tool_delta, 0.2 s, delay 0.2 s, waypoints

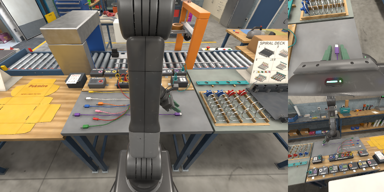R 189 536 443, 71 71 0, 1 0 -100, 28. Base. Head 0 45. Camera 1452, 0 71 71, 100 0 0

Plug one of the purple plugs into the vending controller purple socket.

R492502509501501501500 B500500500 E499500
